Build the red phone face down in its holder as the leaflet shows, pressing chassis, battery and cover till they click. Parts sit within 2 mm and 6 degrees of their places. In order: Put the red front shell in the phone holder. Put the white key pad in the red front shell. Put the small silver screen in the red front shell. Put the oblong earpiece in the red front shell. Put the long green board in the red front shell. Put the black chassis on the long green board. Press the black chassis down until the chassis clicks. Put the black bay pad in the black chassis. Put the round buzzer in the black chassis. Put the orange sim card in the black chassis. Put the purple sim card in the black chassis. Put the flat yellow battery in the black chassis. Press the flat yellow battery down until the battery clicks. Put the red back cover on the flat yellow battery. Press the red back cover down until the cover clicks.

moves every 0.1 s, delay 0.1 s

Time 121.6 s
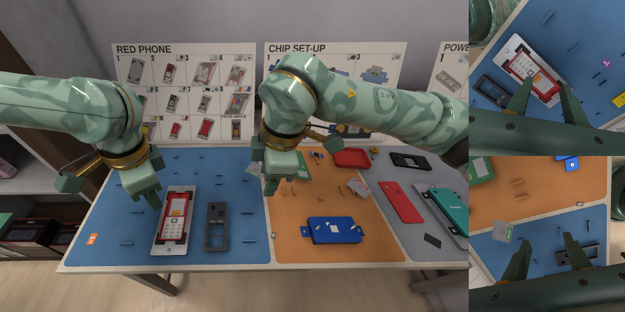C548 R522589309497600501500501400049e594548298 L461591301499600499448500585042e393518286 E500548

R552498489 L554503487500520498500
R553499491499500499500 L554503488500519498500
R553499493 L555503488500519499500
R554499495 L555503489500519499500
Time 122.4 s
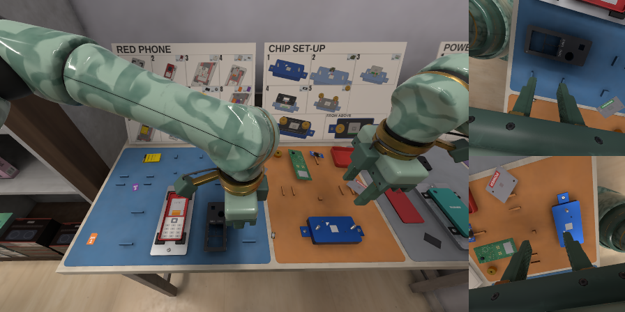C548 R567587303498600500500500400049e629543267 L506595293499600500502500600032e438520303 E500548

R548501479 L545514492500516499500
R544501475 L529518495501510499500
R538501475 L513519498
R528500480 L504513499
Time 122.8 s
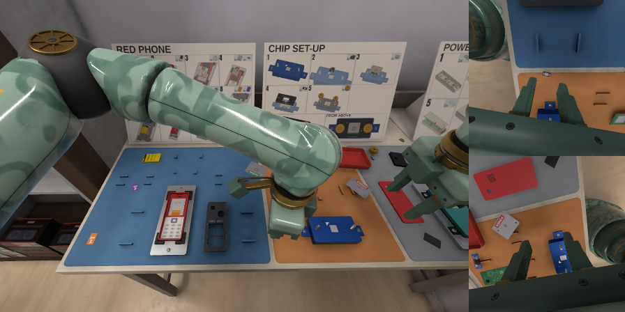C548 R587588295499600500500500400049e638540243 L524600290499600500524501597032e455527303 E500548

R519500487499500499500
R510500494
R503500497500500499500
hold
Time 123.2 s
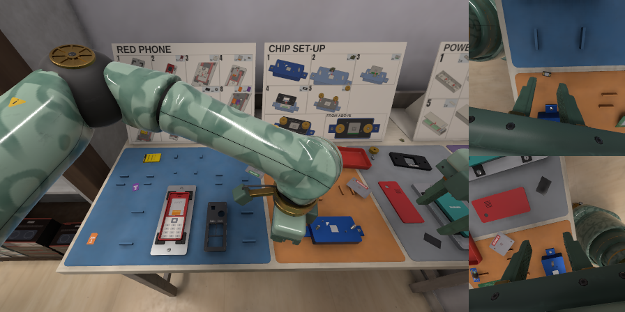C548 R596588289499600500500500400049e640538231 L525604290500600500524500597032e457530304 E500548

hold
hold
hold
L500510499500500500491
L501519498
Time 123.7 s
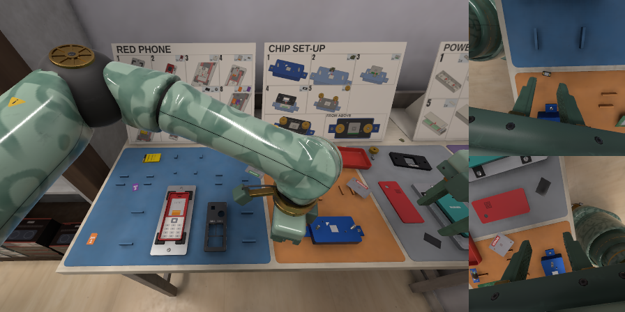C548 R596588288500600500500500400049e640538231 L525603290500600500524500597032e457530304 E500548

R500500500 L502521498
L501516499
L500509499
hold
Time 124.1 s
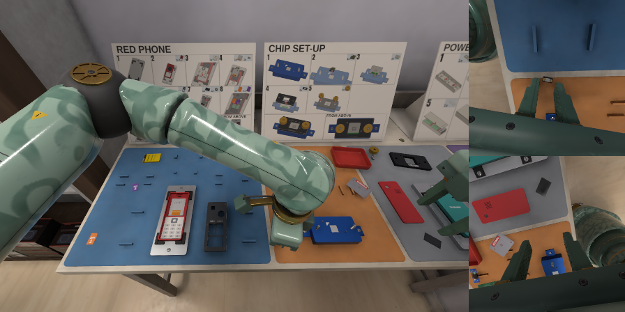C548 R596588289500600500500500400049e640538231 L526611289500600500524500597023e458535304 E500548

hold
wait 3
L499499500
hold
hold
